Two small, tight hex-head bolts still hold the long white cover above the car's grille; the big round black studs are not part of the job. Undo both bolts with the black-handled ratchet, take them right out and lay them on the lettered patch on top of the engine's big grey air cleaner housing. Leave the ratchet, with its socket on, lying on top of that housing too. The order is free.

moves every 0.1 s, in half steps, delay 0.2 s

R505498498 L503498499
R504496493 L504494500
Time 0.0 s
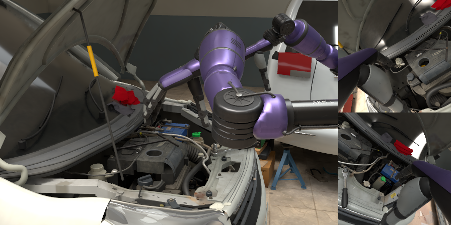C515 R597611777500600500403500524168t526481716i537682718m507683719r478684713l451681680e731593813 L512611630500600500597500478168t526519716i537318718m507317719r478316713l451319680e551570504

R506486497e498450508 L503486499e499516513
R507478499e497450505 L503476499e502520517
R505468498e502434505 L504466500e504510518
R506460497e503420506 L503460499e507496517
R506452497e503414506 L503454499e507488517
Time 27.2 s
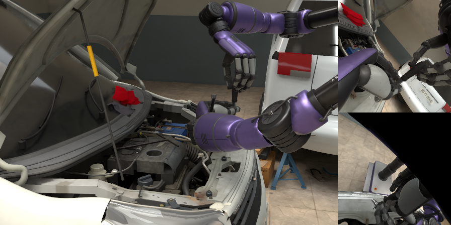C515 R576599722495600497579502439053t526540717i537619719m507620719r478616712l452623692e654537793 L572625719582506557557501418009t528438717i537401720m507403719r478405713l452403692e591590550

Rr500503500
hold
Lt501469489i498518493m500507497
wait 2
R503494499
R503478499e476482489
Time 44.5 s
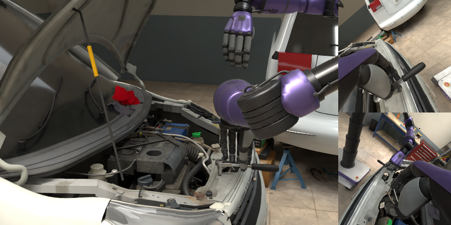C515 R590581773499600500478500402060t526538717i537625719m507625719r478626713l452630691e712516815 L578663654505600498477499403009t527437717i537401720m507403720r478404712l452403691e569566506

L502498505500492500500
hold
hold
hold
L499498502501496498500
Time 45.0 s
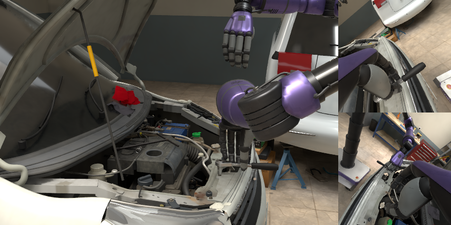C515 R590581773499600500478500402060t526538717i537625719m507625719r478626713l452630691e712516815 L578663655505600498482499402009t527437717i537401720m507403719r478404712l452403691e570566506

L499498506501492498500
L499498506501490498500
L502498505501490498500
L502500505500492500500
L503500506500492500500
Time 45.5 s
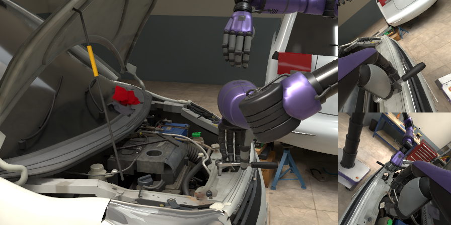C515 R590581773499600500478500402060t526538717i537625719m507625719r478626713l452630691e712516815 L578662657506600499490500401009t527437717i537401720m507403720r478404712l452403691e571568505

L501498507500490500500
L501498507500490500500
L499498506501492498500
L500498504501492498500
L500498504500492500500
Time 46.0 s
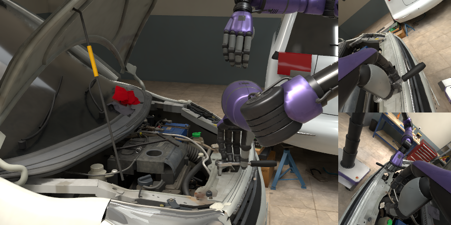C515 R590581773499600500478500402060t526538717i537625719m507625719r478626713l452630691e712516815 L578663659506600500499500400009t527437717i537401720m507403719r478404712l452403691e572570506

L502500505500492500500
L501500503
hold
hold
hold
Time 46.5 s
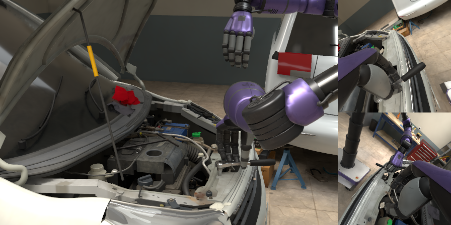C515 R590581773499600500478500402060t526538717i537625719m507625719r478626713l452630691e712516815 L577663660506600500505500400009t527437717i537401720m507403720r478404712l452403691e573572507

L502496505500492500500
L500498512500486500500
L499498513500484500500e504508518
L499498513500484500500
L499498511502490501500
hold
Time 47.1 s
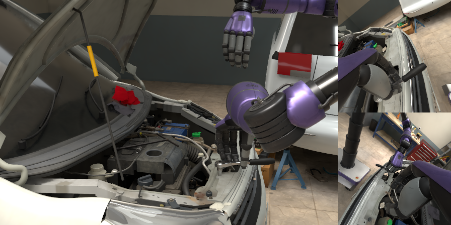C515 R590580773499600500478500402060t526538717i537625719m507625719r478626713l452630691e712516815 L577663662507600500516499401009t526440718i537404719m507404719r478404712l452403691e575575508

Lt500467489i498516494m500503499r501503499
R502500501
L499496506502502501500
L501496498502512501500
L502496488502524501500
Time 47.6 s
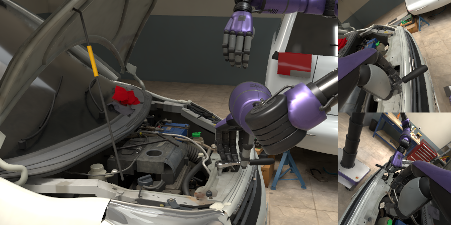C515 R590581773499600500478500402060t526538717i537625719m507625719r478626713l452630691e712516815 L577663662506600500519499402010t525441718i537405719m507404720r479404712l452403691e575576508

L503496481501530498500
L503496474501534498500t500468489i499519492m501504498
L500494470501536498500
L499494468501538498500
L497494469498538499500
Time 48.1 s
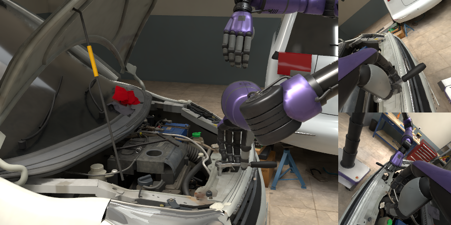C515 R590581773499600500478500402060t526538717i537625719m507625719r478626713l452630691e712516815 L578663657506600499490500401009t526438718i537402720m507403720r479404712l452403691e570567506

L496494470498538499500
L495494472498536499500
L492496473498536499500
L489496474498538499500
L488496475498538499500
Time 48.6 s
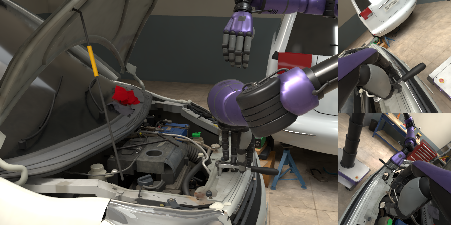C515 R590581773499600500478500402060t526538717i537625719m507625719r478626713l452630691e712516815 L576663648505600498455500411009t526438718i537402719m507403720r479404712l452403691e568564506

L486496476496536498500e493492546
L485496478496536500500
L482494479497538501500
L482494479497538501500t500470489i498521491m500506497
L485494485497530501500
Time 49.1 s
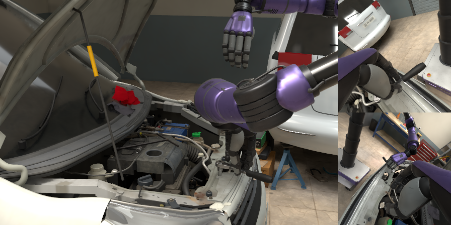C515 R590581773499600500478500402060t526538717i537625719m507625719r478626713l452630691e712516815 L572663641504600496426501433009t526438718i537402720m507403720r479404712l452403691e567562513

L490496492497520501500
R504498500 L496496498497510501500
L502494501497504501500
hold
hold
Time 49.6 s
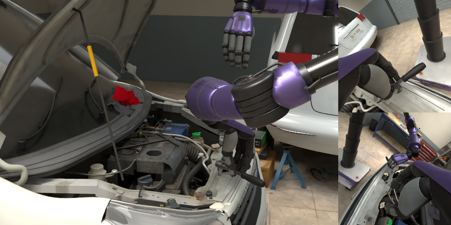C515 R590581773499600500478500402060t526538717i537625719m507625719r478626713l452630691e713516815 L569663638504600495416501446009t526438718i537402719m507403720r479404712l452403691e567562518

L504498497504496505500t500485495i499511496m500503499r500501500
L503500495510492508500t499500500i500501500m500500501r500500501
L503502490513492509500t500501500i500498500m500499500r500499500l500498500
L503502490514492508500t500502500i500497500m500497500r500498499l500497500
L504502493511494506500t500502500i500496500m500496499r500496499l500495500e507508474
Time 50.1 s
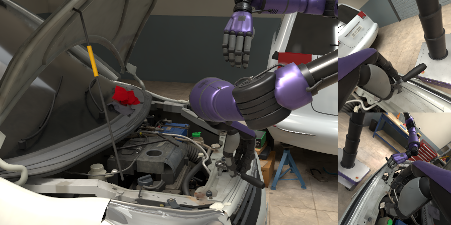C515 R590581773499600500478500402060t526538717i537625719m507625719r478626713l452630691e713516815 L569664638498600500419499442013t526441718i537401720m507402721r479403713l452403691e567562510

L504502493507496504500t500506499i500492500m500490499r500494499l500490500
L508502489503498499500t500514499i500485500m500484499r500483501l500486500
L517504482499500497500t500514500i500484500m500483500r500484500l498480500
L522506473496500495500t500509500r500486500l500484500
L526508469496500495500i500495500
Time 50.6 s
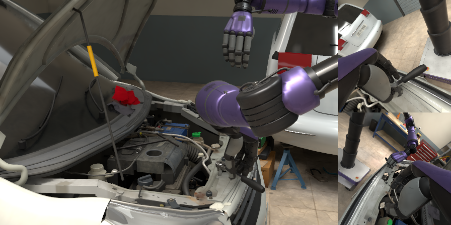C515 R590581773499600500478500402060t526538717i537625719m507625719r478626713l452630691e713515815 L571665635496600505421500439042t526453717i537385719m507385719r479385713l451385692e569563502

L528510465496500495500
L531510464493500496500
L528510465493500496500
L525508471494500494500e501504503
L522508473494500494500
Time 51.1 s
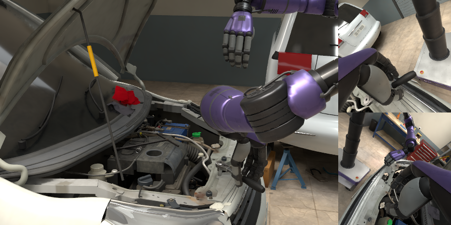C515 R590581773499600500478500402060t526538717i537625719m507625719r478626713l452630691e712515815 L578668626499600501421500438050t526457717i537380719m507380720r479379713l452376691e570564496

L518506476
L518504480495500497500
L516502484
L509500491
hold
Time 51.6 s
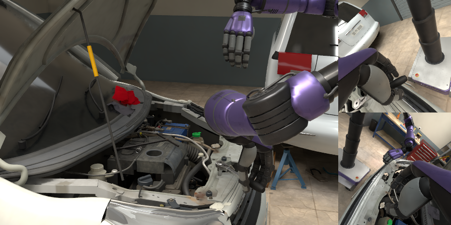C515 R590581773499600500478500402060t526538717i537625719m507625719r478626713l452630691e712516815 L583669620502600497422500438050t526457717i537380719m507380720r479379713l452376691e571564492

hold
hold
hold
L503500499
L503502499
hold
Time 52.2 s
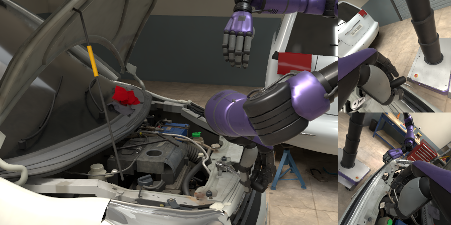C515 R590581773499600500478500402060t526538717i537625719m507625719r478626713l452630691e713516815 L583670619502600497421500438050t526457717i537380719m507380720r479379713l452376691e571564492

hold
hold
L498494499497502496500t500495500i500504500m500506499r500504500l500505500
L496488498496504495500
L496490500i500504500m500505500r500504500l500505500
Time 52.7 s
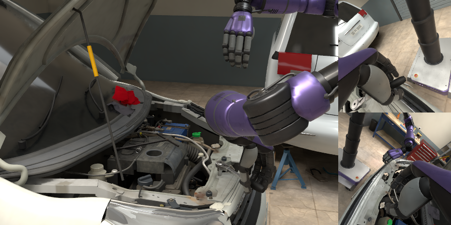C515 R590581773499600500478500402060t526538717i537625719m507625719r478626713l452630691e713516815 L583670619503600496421500439048t526455717i537381719m507381719r479380712l452377692e571565493

L500496500t500497500i500504500m500504500r500504500l500506500
Lt500497500i500504500m500504500r500504500l500506500
Lt500497500i500505500m500505500r500504500l500506499
Lt500497500i500505500m500505500r500504500l500506500
Lt500497500i500505500m500505500r500504500l500506500
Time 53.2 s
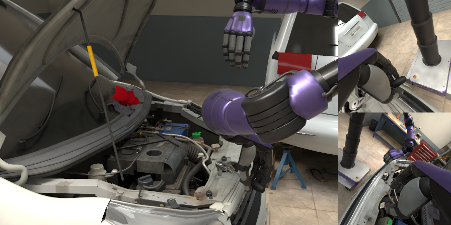C515 R590581773499600500478500402060t526538717i537625719m507625719r478626713l452630691e713516815 L583669619504600495420500440034t526449717i537388719m507390719r479387712l452387691e570564495

Lt500496500i500505500m500505500r500504500l500505500
L503498499t500496500i500505500m500505500r500504500l500506500
L508502502500496500500t500496500i500505500m500505500r500504500l500506500
L514502508502492501500t500495499i500502499m500501499r500508500l500502500
L518498512500488500500t502483495i499507497m501503498
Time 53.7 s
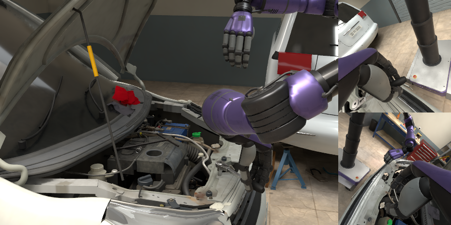C515 R590581773499600500478500402060t526538717i537625719m507625719r478626713l452630691e713516815 L583669619505600495421500438024t526446718i537396720m507397719r479394712l452397691e571564494

L523490520496484498500t503471491i499512495m501505497
L529486527496480495500t503468489i499513495m500506497r500503499
L532484533496480495500t504468490m500506498r500504498l500501500e497504521
L534488537499478497500e499506518
L537490541503478499500i500510497r500503499e505512512
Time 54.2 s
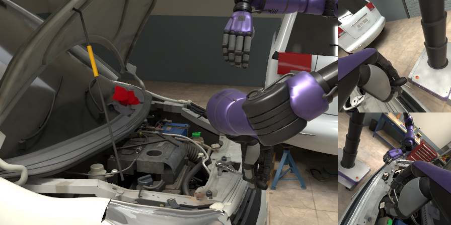C515 R590581773500600500478500402060t526538717i537625719m507625719r478626713l452630691e712516815 L587668623507599491432499427019t525446717i536401717m507400717r478400712l452396691e570564494

L537492541505478498500t504466489e507516508
L534494542505478498500
L532494542504476500500
L531494544504476500500
L528496545504476500500m500504498
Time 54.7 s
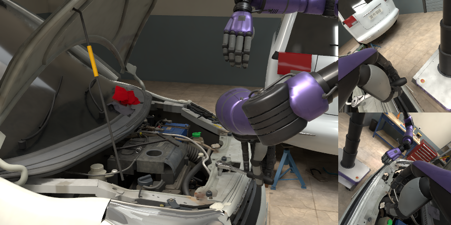C515 R590581773500600500478500402060t526538717i537625719m507625719r478626713l452630691e712516815 L594667632510599493450499413018t525446718i537402717m507401717r478400712l452397691e571565494

L527496547502474501500i499511496
L524496552502470501500t503468490m500505498
L523496558504466502500t503470490i499513495
L518496558504464502500i499515495m501507497r501504499
L515496556504466502500
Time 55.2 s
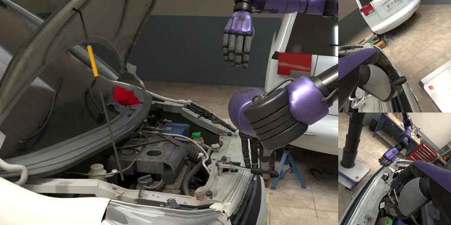C515 R590581773499600500478500402060t526538717i537625719m507625719r478626713l452630691e712516815 L599667645512599496476498403017t526442717i537399718m507399718r478399712l452397691e573571499

L509494558504466502500
L507494558504464502500t502473491i499516494r500505498
L502494558503464504500
L499496556503466504500
L493496558503466504500e529540548
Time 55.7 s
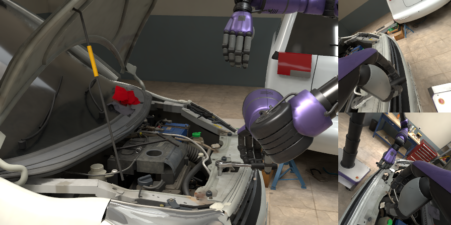C515 R590581773500600500478500402060t526538717i537625719m507625719r478626713l452630691e712516815 L600667661513599500511498401017t526442717i536399718m508399718r478400713l452397691e580583508

L490498556503464504500e529538550
L485496556503464504500
L486498551502466505500
L495504534500480509500
L507512513498494512500
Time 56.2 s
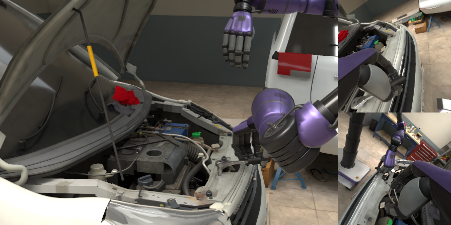C515 R590581773500600500478500402060t526538717i537625719m507625719r478626713l452630691e712516815 L596667677512599504543498410017t526442717i536398718m508399718r478400712l452397691e589594521

L510508503499500511500t501473491
hold
hold
hold
L506498501t500487496i500508497m500504498r500502499
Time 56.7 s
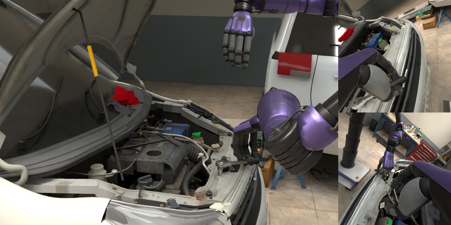C515 R590581773499600500478500402060t526538717i537625719m507625719r478626713l452630691e713516815 L596669678506600503546500411017t526442717i536399718m508399718r478400713l452397691e592596524

Lt499500500i500501500m500501500r500499500
Lt500501500i500499500m500498500r500498500l500498500
Lt500502500i500497500m500497500r500497500l500497500
Lt500502500i500496500m500496500r500496500l500495500
Lt501507500i500491500m500490500r500488500l500488500
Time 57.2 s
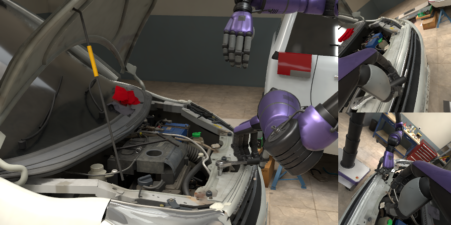C515 R590581773499600500478500402060t526538717i537625719m507625719r478626713l452630691e713516815 L596669678506600503546500411022t526445717i536396719m507397718r478398713l452396691e592596524

Lt501516500i500483500m500483500r500481500l501486500
Lt501514500i500485500r500486500l501486500
Lt500506501i500492501m500492501r500491500l500489500
hold
hold
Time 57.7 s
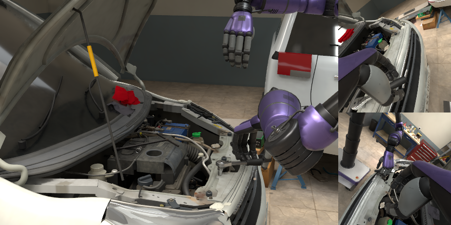C515 R590581773499600500478500402060t526538717i537625719m507625719r478626713l452630691e713516815 L596669678506600503545500411056t526460717i536378719m507379719r478378713l453377691e592596524

Lt500499500
hold
hold
L496498495499500502500
L485494490497500505500
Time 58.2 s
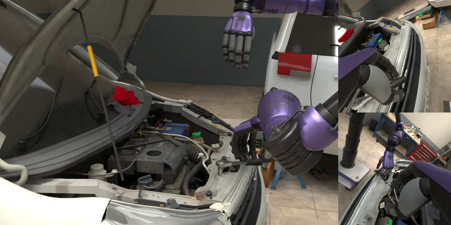C515 R590581773499600500478500402060t526538717i537625719m507625719r478626713l452630691e713516815 L596669678506600503545500411054t527459718i536378720m507378719r478377713l452374691e592596524

L472490485496500507500
L463490480495500509500
L460488478495500509500e475474495
L461488476494500511500e473472495
L461488479494500511500
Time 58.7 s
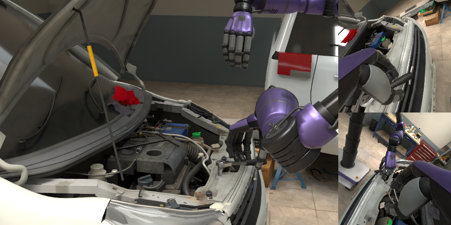C515 R590581773499600500478500402060t526538717i537625719m507625719r478626713l452630691e713516815 L587667674499600500546500411054t527459718i536378720m507378719r478377713l452374691e588593522

L467490482493500508500
L475492484494500506500
L478494486496500507500
L485496490
hold
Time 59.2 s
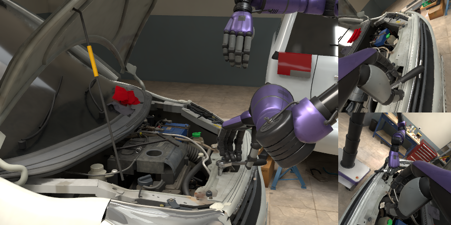C515 R590581773499600500478500402060t526538717i537625719m507625719r478626713l452630691e713516815 L577665669491599496546500411054t527458718i536378720m507378719r478377713l452374691e585589520

hold
hold
L504500502499500502500t500495500i500505500m500504500r500504500l500504500
L504500502498500504500t500494500i500506500m500505500r500505500l500505500
L504502500t500494500i500506500m500505500r500505500
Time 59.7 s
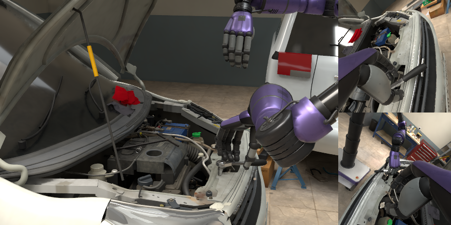C515 R590581773499600500478500402060t526538717i537625719m507625719r478626713l452630691e713516815 L576665668490599495546500411052t527457718i536379720m507379719r478378713l452374691e584589520

L504502500499500502500t499495500i500506500m500505500r500505500l500505500
L504502502499500502500t499495500i500506500m500505500r500505500l500505500
L504502502500498504500t500495500i500506500m500505500r500505500l500505500
Lt500495500i500506500m500505500r500505500l500505500
L504502500499500502500t500495500i500506500m500505500r500505500l500505500
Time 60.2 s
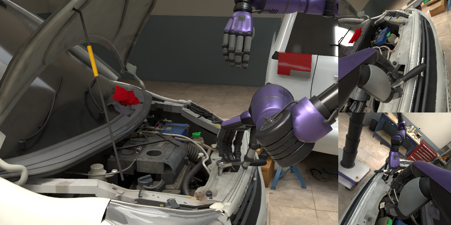C515 R590581773499600500478500402060t526538717i537625719m507625719r478626713l452630691e713516815 L576666669488599494547500412033t526448718i536390720m507388719r478386713l452383691e585589521

Lt500495500i500506500m500505500r500505500l500506500
Lt500495500i500506500m500505500r500505500l500506500
Lt500495500i500506500m500505500r500505500l500506500
Lt500495500i500507500m499505500r500505500l500506500
Lt500495500i500504500m499505500r500505500l500506500
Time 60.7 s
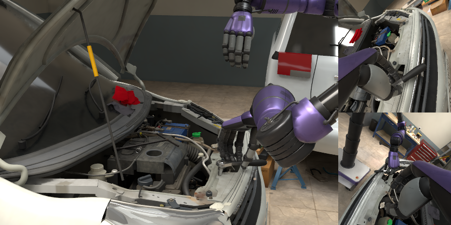C515 R590581773499600500478500402060t526538717i537625719m507625719r478626713l452630691e713516815 L577666669487599494547500412016t527440718i536399720m508396719r478394713l452392691e585590522

Lt500500499i500501499m500505500r500505500l500506500
Lm500506500r500505500l500506500
Lt500491498i500507498m500501499r501501500l500506500
Lt502477494i500513497m500503498r501502499
Lt503466489i499517494m501505496r501504499
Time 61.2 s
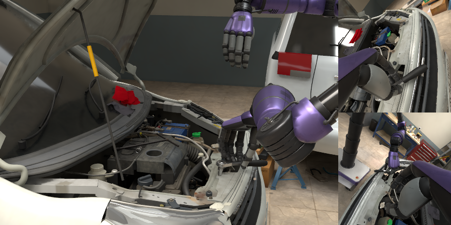C515 R590581773499600500478500402060t526538717i537625719m507625719r478626713l452630691e713516815 L577666669487599494547500412012t526441718i536402719m507402720r478400713l452402691e585590522

Lt503465488i498520493m501508496r500504498
Ll500501500
Lr500505498
Li499521492r501504499
hold
hold
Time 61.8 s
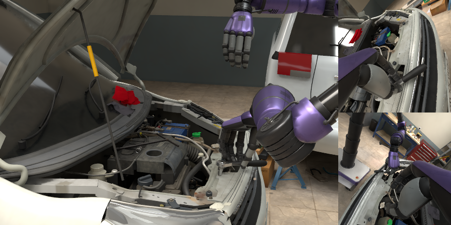C515 R590581773499600500478500402060t526538717i537625719m507625719r478626713l452630691e713516815 L577666669487599494547500411009t527437718i537402720m507401719r478400713l452405691e585590522

L499494497502500496500
L496488495503500490500
L490478492507498483500
L489466492509498480500
L491446484506504485500
L497436476503510495500e466456470
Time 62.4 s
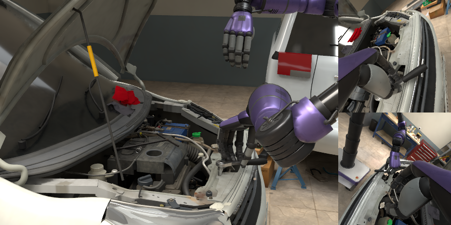C515 R590581773499600500478500402060t526538717i537625719m507625719r478626713l452630691e713516815 L576664668496600497546499411009t527437718i537402720m507401719r479400713l452405691e584588517

L501452457500520500500
L505476441500530500500
L502492430501534498500
L498494428499534497500
L495494429499534497500i498522492
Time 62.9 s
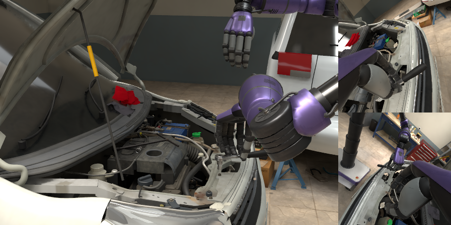C515 R590581773499600500478500402060t526538717i537625719m507625719r478626713l452630691e713516815 L575654657500600500528500404009t527437718i537402721m507401719r479401713l452405691e577577501

L496494432497534496500
L493494430497532496500
L491494429497532496500i499523491r500503499e483446461
L489496428497534496500e485452465
L486494431497534496500e490462472
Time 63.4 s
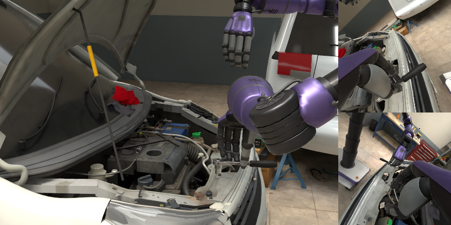C515 R590581773499600500478500402060t526538717i537625719m507625719r478626713l452630691e713515815 L573654638499600500495500400009t527437718i536401721m507401719r479401713l452405691e573564483

L486494431497532496500e494472478
L483494431497532496500e495478484
L481496430496532498500e495484493
L480494432496532498500e496490498
L477494433495532497500e494492506
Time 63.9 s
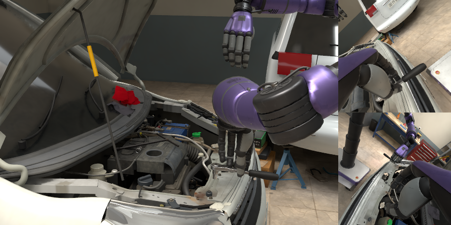C515 R590581773499600500478500402060t526538717i537625719m507625719r478626713l452630691e713516815 L569655618500600500462500407009t527437718i537402721m507401719r478401713l452405691e574556472

L476496435495534497500e491492513
L474496435496534500500e488492518
L473494437496532500500e488496521
L476494444494530499500e486496526
L479496450494526499500e483494532
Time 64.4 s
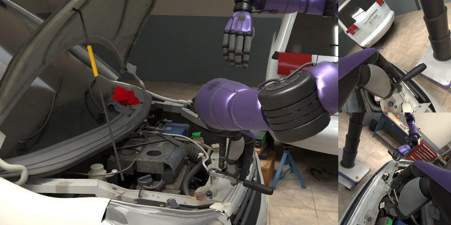C515 R590581773499600500478500402060t526538717i537625719m507625719r478626713l452630691e713516815 L562655600500600501434501425009t527437718i537402721m507401719r478401713l452405691e575553467

L481500460493522501500i498524490m500507497e483498534
L483502468495518502500e483500536
L493510480496512500500e484506537
L496516491e488510534
L501510498
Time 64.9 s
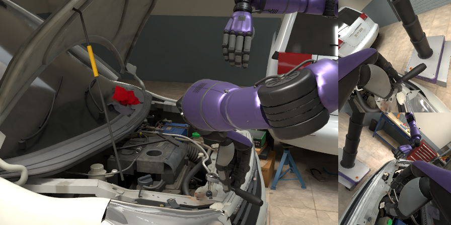C515 R590581773499600500478500402060t526538717i537625719m507625719r478626713l452630691e713516815 L556656588500600500419500441009t527437718i536402720m507402719r478402713l452405691e574552468

L502500501
hold
L503494499499502502500
hold
hold
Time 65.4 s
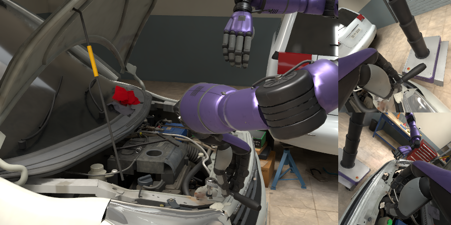C515 R590581773499600500478500402060t526538717i537625719m507625719r478626713l452630691e713516815 L556658587500600499418499442009t527437718i536402720m507402719r478402713l452405691e573553470

L498500499498502495500
L496504500496506491500
L497508501497506494500
L502506501
L505504498499498502500
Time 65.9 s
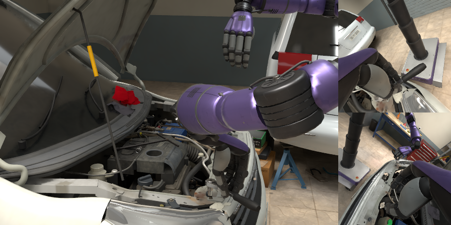C515 R590581773499600500478500402060t526538717i537625719m507625719r478626713l452630691e713516815 L555660587505600497416502445009t527437718i536402720m507402719r478402713l452405691e572554474

L503500499
L504498497
L504498497500498500500
L507496499
L509496500500498500500t502468488i499525490m501506498
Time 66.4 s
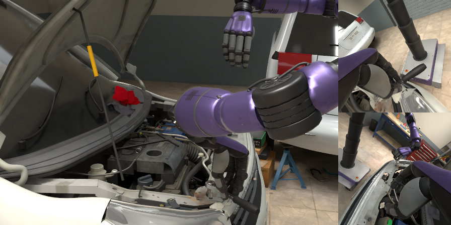C515 R590581773499600500478500402060t526538717i537625719m507625719r478626713l452630691e713516815 L556661587504600497417502445009t527437718i536402720m507402719r478402712l452405691e572555473

L506496501
L503496504498498499500
L500494504
L499496502500498500500
L502496501500496500500
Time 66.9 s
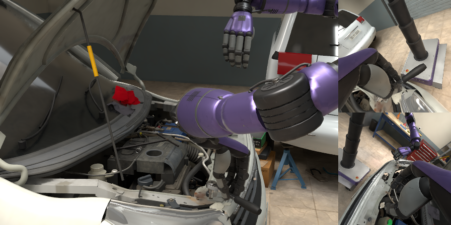C515 R590581773499600500478500402060t526538717i537625719m507625719r478626713l452630691e713516815 L557661588505600497418502443009t527437718i536402720m507402719r478402713l452405691e573555474

L504496500500494500500
L508496502500492500500
L510498503500490500500
L510498503500490500500
L509498505500490500500
